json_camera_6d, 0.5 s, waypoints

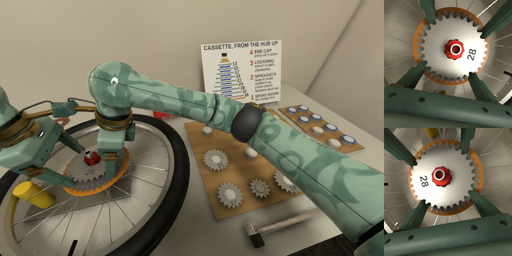R -212 77 382, -34 75 57, -27 -66 70, 90. L -301 92 361, 23 66 72, 28 66 -69, 91. Base. Head -14 43. Camera 439, 0 -73 -68
{"right": {"position": [-0.212, 0.077, 0.382], "rotation": [-0.902, -0.082, -0.423, -0.270, -0.659, 0.703], "gripper": 0.090}, "left": {"position": [-0.301, 0.092, 0.361], "rotation": [0.933, -0.360, 0.031, 0.279, 0.664, -0.694], "gripper": 0.091}, "base": [0.000, 0.000, 0.000], "head": [-0.248, 0.751]}

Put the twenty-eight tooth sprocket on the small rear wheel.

{"right": {"position": [-0.209, 0.078, 0.381], "rotation": [-0.894, -0.089, -0.439, -0.278, -0.658, 0.700], "gripper": 0.100}, "left": {"position": [-0.303, 0.093, 0.360], "rotation": [0.929, -0.369, 0.016, 0.275, 0.663, -0.696], "gripper": 0.088}, "base": [0.000, 0.000, 0.000], "head": [-0.248, 0.751]}
